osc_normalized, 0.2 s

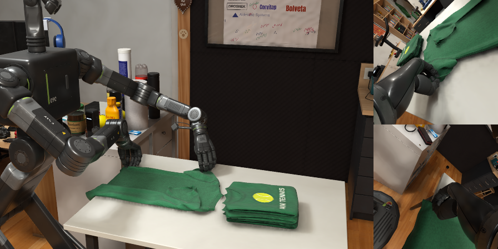R 247 165 814, 0 -5 -100, 1 100 -5, 0, tips 17 48 118, 21 59 124, 4 60 123, -12 60 122, -28 62 109. L 552 241 815, 14 -6 -99, -41 90 -11, 0, tips 17 -46 119, 21 -59 124, 4 -59 123, -13 -60 121, -28 -62 109. Base. Camera 985 -1253 1531, -30 90 -32, 95 32 0

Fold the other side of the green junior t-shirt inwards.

[-0.001, -0.010, 0.001, 0.000, 0.000, 0.000, 1.00, -0.001, 0.011, 0.002, 0.001, -0.006, -0.002, 0.000, -0.008, -0.001, 0.000, -0.006, 0.000, 0.000, -0.006, 0.000, 0.003, -0.007, -0.003, 0.000, 0.000, 0.000, 1.00, 0.000, -0.015, -0.005, -0.003, 0.016, -0.003, 0.006, 0.013, -0.001, 0.000, 0.010, 0.000, -0.001, 0.010, 0.000, 0.000, 0.000, 0.000]
